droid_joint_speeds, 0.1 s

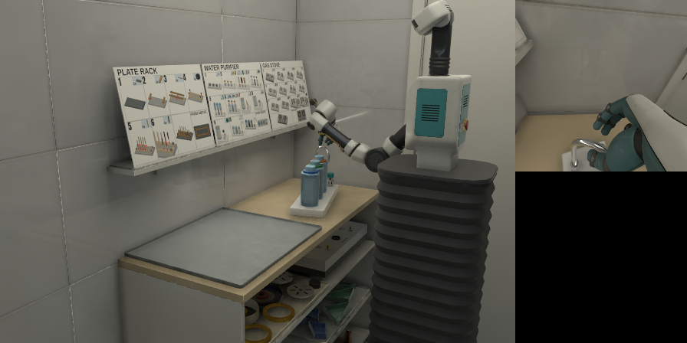R joints 34 -5 88 -52 -104 103, 532 -330 252, 47 -19 -86, -38 -93 0, 28, tips 15 26 124, 24 68 125, 6 68 125, -10 40 66, -21 39 60. Torso joints 425. Base. Camera -356 1731 654, 50 -83 -24, -86 -52 0

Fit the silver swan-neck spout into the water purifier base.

[-0.03, 0.00, -0.12, 0.02, 0.10, 0.13, 0.71, 0.000, 0.000, 0.000, 0.000, 0.000, 0.000, 0.000, 0.000, 0.000, 0.000, 0.000, 0.000, 0.000, 0.000, 0.000, 0.000, 0.000, 0.000, 0.00]
